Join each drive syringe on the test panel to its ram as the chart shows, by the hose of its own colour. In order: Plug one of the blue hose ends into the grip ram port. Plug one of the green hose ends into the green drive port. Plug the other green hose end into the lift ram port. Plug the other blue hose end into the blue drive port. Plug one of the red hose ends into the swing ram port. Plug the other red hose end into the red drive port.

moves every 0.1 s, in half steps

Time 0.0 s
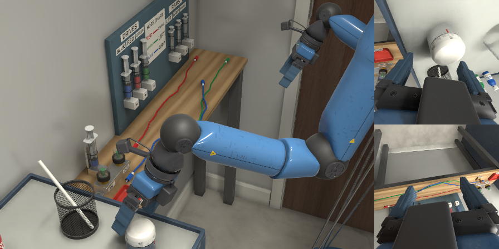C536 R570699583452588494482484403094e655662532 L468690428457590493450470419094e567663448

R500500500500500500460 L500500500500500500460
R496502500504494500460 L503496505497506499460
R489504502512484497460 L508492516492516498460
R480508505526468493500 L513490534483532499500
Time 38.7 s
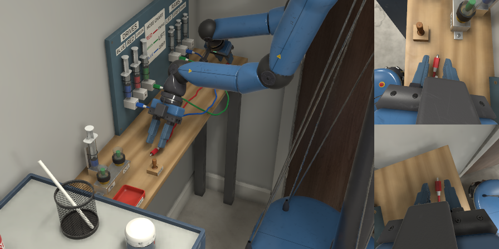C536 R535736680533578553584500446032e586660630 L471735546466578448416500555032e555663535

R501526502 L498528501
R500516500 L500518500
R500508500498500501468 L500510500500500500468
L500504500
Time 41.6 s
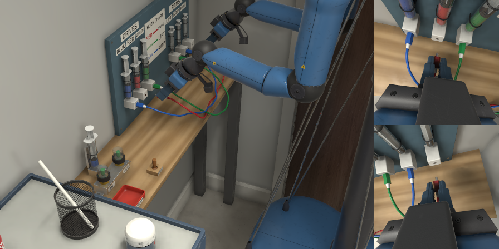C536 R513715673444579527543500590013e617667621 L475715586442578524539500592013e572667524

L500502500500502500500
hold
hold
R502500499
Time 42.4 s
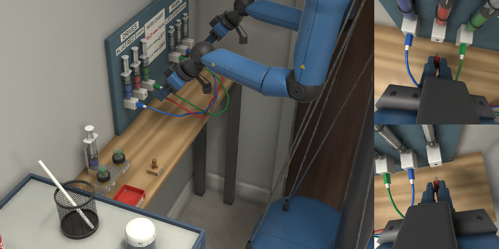C536 R512716673443579525540500592013e616667622 L474716586443578525540500592013e572666524

R483502515500494496500 L479502504499502498500
R482502516500496496500 L475502506
R481502514499498498500 L475500506
R481502511 L480500505
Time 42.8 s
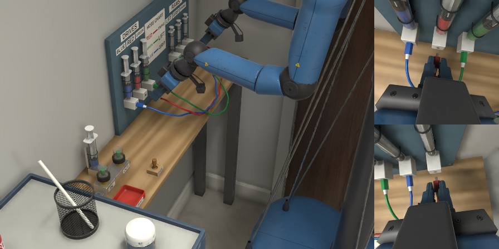C536 R508716676444580522537500593013e611666625 L469717587444579525541500591013e568666527

R484500508 L484498508
R485498507 L485500507
R484496508 L484498508
R478498511 L479500508
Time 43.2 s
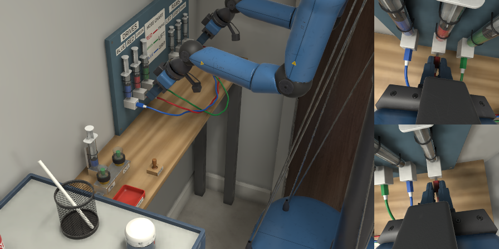C536 R506717677445581521537500593013e607666627 L466716588444579525541500591013e565666529

R475498513501500502500 L476500510
R473498514 L474500511
R472498512 L472500512
hold
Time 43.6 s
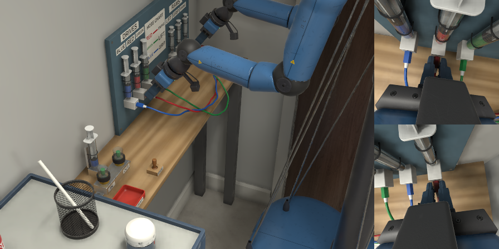C536 R504716678446581521537500593014e605665628 L465716589445580525541500591013e562665530

R480498510
hold
hold
R485498507 L485500507
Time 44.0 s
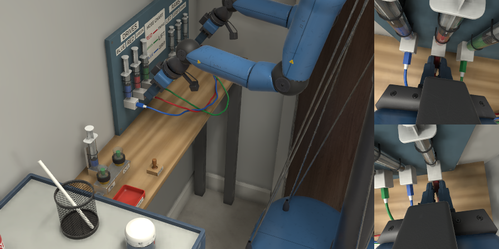C536 R504716678446581521537500593013e605665628 L465717589445580525541500591013e562665531

R490498503 L492500502
R498498501 L498500501
R503498498 L503498498
L503498498
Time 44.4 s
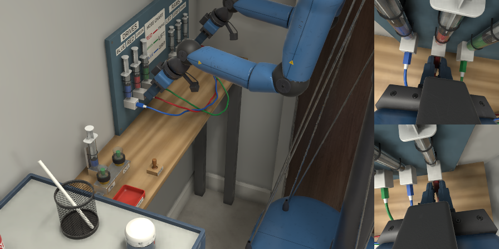C536 R504716678445580522537500593013e607666627 L465717589444579525541500591013e564666529

L503498498
hold
hold
R503498498500500500519 L503498498500500500519
R503498498
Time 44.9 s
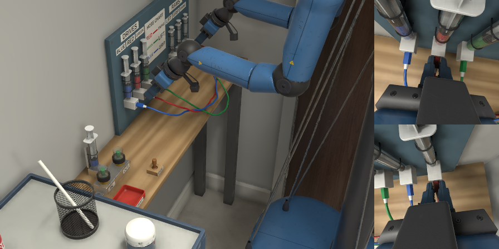C536 R504716678444580522537500593013e607666627 L465717589444579525541500591013e564666529

hold
hold
hold
hold
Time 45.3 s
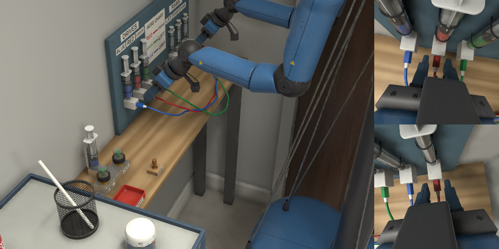C536 R505716678444580522537500593032e607666627 L466716589444579525541500591032e565666529

hold
hold
hold
hold
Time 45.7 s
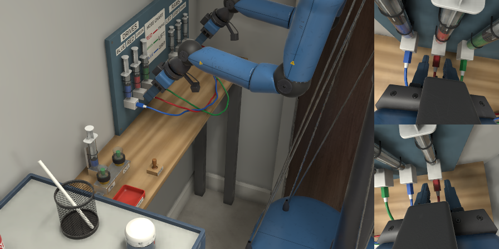C536 R505716678444580522537500593032e607666627 L465716589444579525541500591032e565666529

R505494497 L507492496
R511486495 L513484494
R519476493 L522472486
R529470490 L530464472
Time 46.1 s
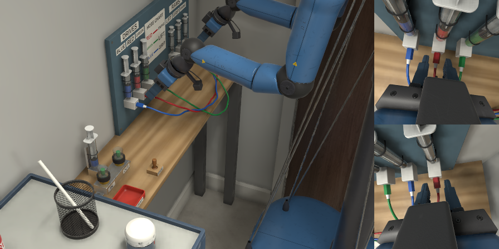C536 R507713677444580522537500593032e610666626 L468713587444579525541500591032e567666527

R549464491 L535462446
R567462494 L534464421
R578462497 L533466408
R583464498 L533468405
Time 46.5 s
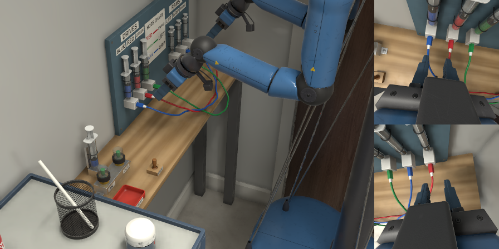C536 R518706676444580522537500593032e620667620 L475706575444579526541500591032e579666520

R577468500 L532472410
R567474502 L527476421
R549482503 L519482439
R529488501 L510488463
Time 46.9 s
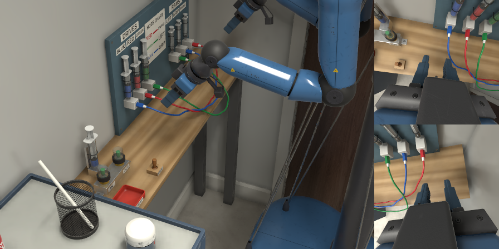C536 R535699676444580522537500593032e628666613 L482700555444579526541500591032e591665517

R513496502 L504496484
R503500501
L499500498
hold
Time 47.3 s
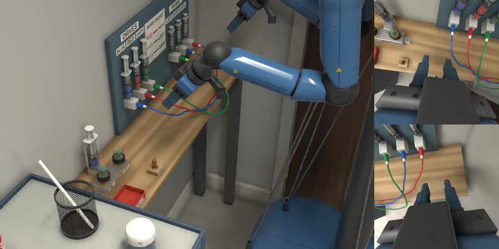C536 R537699676444580522537500593032e629666612 L482699553444579526541500591032e592665517

hold
hold
hold
hold
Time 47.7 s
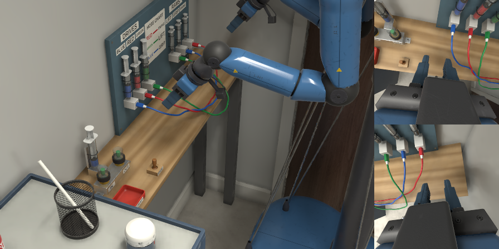C536 R537699676444580522537500593032e629666612 L483699553444579525541500591032e592665517

hold
hold
hold
hold
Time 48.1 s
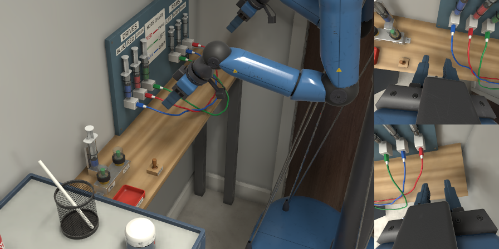C536 R537699676444580522537500593032e629666612 L482699553444579525541500591032e592665517

done
